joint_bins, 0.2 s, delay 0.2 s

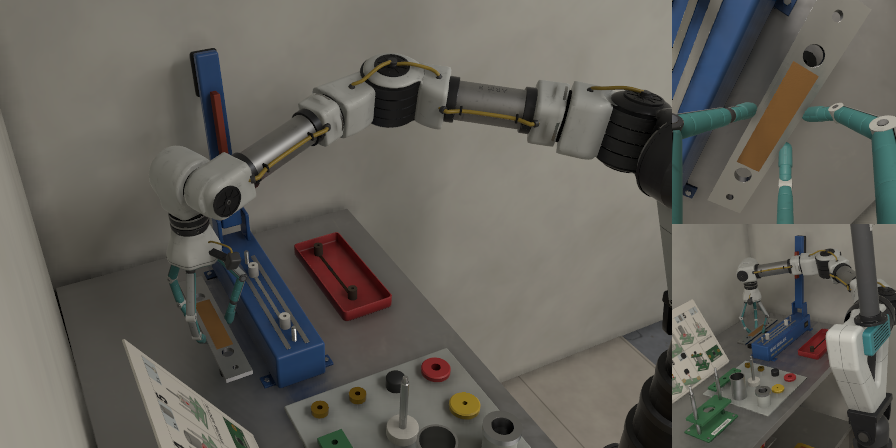R joints 105 42 -107 66 101 -82 21, 725 -388 58, 0 0 -100, 100 1 0, 48, tips 0 -38 199, 24 14 199, -21 14 199. Torso joints 268. Base. Camera 916 564 918, -34 -75 -57, -91 42 -1

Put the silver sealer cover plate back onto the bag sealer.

137 128 126 127 132 121 127 47 128 128 128 128 128 128 128 128 128 129 128 128 128
